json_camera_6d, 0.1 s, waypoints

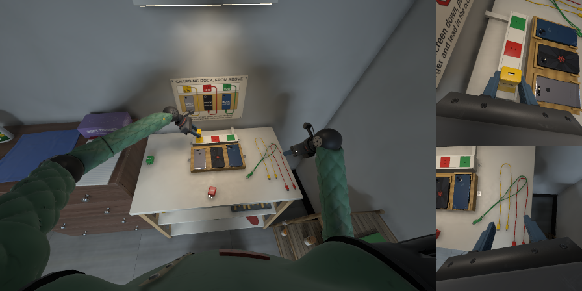R 358 29 771, -17 23 96, 93 -27 23, 60. L -128 -79 999, 63 45 63, 9 77 -63, 38. Base. Head -6 50. Camera 1611, 0 -64 -77
{"right": {"position": [0.358, 0.029, 0.771], "rotation": [-0.314, -0.935, 0.167, 0.933, -0.271, 0.235], "gripper": 0.060}, "left": {"position": [-0.128, -0.079, 0.999], "rotation": [0.770, -0.459, -0.444, 0.092, 0.768, -0.634], "gripper": 0.038}, "base": [0.000, 0.000, 0.000], "head": [-0.105, 0.872]}

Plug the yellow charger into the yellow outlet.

{"right": {"position": [0.358, 0.030, 0.771], "rotation": [-0.325, -0.933, 0.157, 0.928, -0.282, 0.243], "gripper": 0.060}, "left": {"position": [-0.126, -0.072, 1.008], "rotation": [0.768, -0.459, -0.447, 0.092, 0.769, -0.632], "gripper": 0.028}, "base": [0.000, 0.000, 0.000], "head": [-0.100, 0.858]}
